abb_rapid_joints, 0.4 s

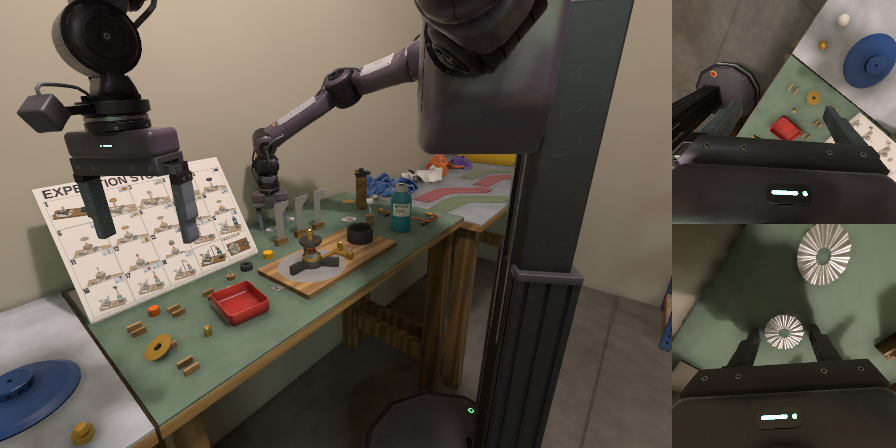R joints 78 26 -120 44 -57 16 6, 595 -307 12, 0 0 -100, -94 -34 0, 66. L joints 127 62 -128 100 -83 15 34, 468 367 280, 0 0 -100, 100 1 0, 110. Torso joints 826. Base. Camera 150 704 434, 20 -91 -36, -98 -21 -4
T_ROB_R: MoveAbsJ [78.0,25.6,-119.7,44.0,-56.6,16.0,6.1], vmax, fine, tool0;
T_ROB_R: g_MoveTo 65.8;
T_ROB_L: MoveAbsJ [127.5,62.1,-127.9,100.5,-83.2,15.5,34.1], vmax, fine, tool0;
T_ROB_L: g_MoveTo 110.0;
Set_torso [826.2];
Set_base [0.0,0.0,0.0];

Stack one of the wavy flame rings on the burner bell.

T_ROB_R: MoveAbsJ [78.0,25.9,-119.6,44.6,-56.4,15.4,6.4], vmax, fine, tool0;
T_ROB_R: g_MoveTo 40.7;
T_ROB_L: MoveAbsJ [127.4,62.0,-127.9,100.3,-83.1,15.5,34.0], vmax, fine, tool0;
Set_base [0.0,-0.1,0.0];
